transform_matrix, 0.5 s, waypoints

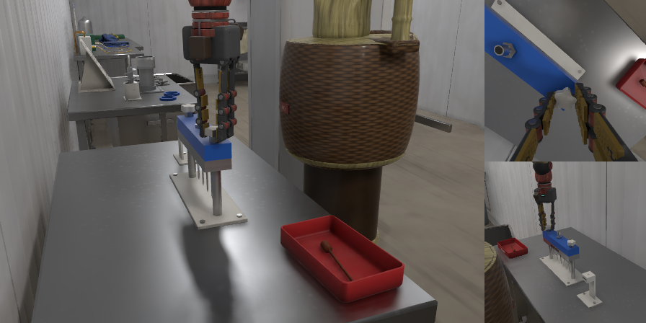R 504 399 185, 0 0 -100, -70 72 0, 31. Camera 689 1180 389, -28 -91 -32, -96 30 -2
matrix: -0.715 -0.699 0.000 0.504 -0.699 0.715 -0.001 0.399 0.000 -0.001 -1.000 0.185; gripper: 0.031

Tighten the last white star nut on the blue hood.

matrix: -0.962 0.272 -0.001 0.504 0.272 0.962 -0.002 0.399 0.000 -0.002 -1.000 0.184; gripper: 0.022
